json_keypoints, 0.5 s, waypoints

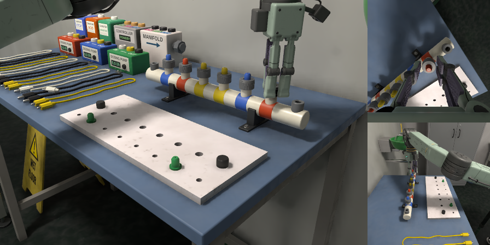R 783 -278 894, 0 0 -100, -63 -78 0, 36. Base. Camera 252 -593 1099, 62 66 -43, 72 -69 -2
{"arm": {"points": [783.6, -278.1, 1014.0, 801.0, -256.0, 894.0, 765.9, -299.8, 894.0]}, "base": [0.0, 0.0, 0.000]}

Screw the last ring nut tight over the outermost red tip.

{"arm": {"points": [783.3, -278.4, 1013.7, 794.2, -264.6, 893.7, 772.0, -291.9, 893.7]}, "base": [-0.1, 0.1, 0.000]}
